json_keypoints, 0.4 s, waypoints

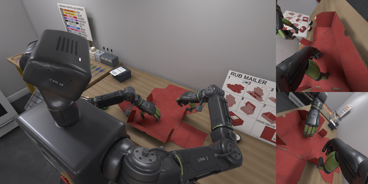R 570 -129 108, 11 13 -99, 7 99 14, 10, tips 18 29 107, 18 65 108, 6 44 74, -10 40 66, -22 39 59. L 468 37 17, 20 7 -98, -32 95 0, 68, tips 15 -7 124, 19 -93 124, 4 -87 125, -12 -88 122, -28 -90 109. Base. Camera -102 -349 797, 60 49 -64, 59 -80 -6
{"right": {"points": [556.4, -144.1, 226.0, 568.6, -143.5, 105.7, 570.6, -113.7, 109.8], "thumb": [17.6, 29.1, 106.6], "index": [17.6, 65.1, 107.6], "middle": [6.0, 43.5, 74.1], "ring": [-10.1, 40.2, 66.0], "little": [-21.5, 38.6, 59.3]}, "left": {"points": [444.0, 29.1, 134.3, 453.7, 79.0, 17.0, 482.3, -4.5, 17.1], "thumb": [14.6, -6.7, 123.9], "index": [18.7, -92.7, 124.5], "middle": [4.0, -87.3, 125.1], "ring": [-12.1, -88.4, 121.8], "little": [-27.6, -90.4, 108.8]}, "base": [0.0, 0.0, 0.000]}

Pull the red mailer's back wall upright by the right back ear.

{"right": {"points": [588.9, -144.1, 202.1, 607.1, -144.3, 82.5, 609.3, -114.5, 86.6], "thumb": [16.9, 29.3, 106.2], "index": [17.6, 64.9, 107.5], "middle": [5.7, 43.2, 73.8], "little": [-20.9, 38.8, 58.8]}, "left": {"points": [443.6, 29.1, 123.2, 451.7, 81.8, 7.2, 479.9, -0.8, 4.5], "thumb": [15.4, -7.1, 124.1], "index": [20.8, -90.1, 125.5], "middle": [4.0, -87.5, 125.1], "ring": [-12.1, -88.3, 121.8], "little": [-27.6, -90.4, 108.9]}, "base": [0.0, 0.1, 0.000]}
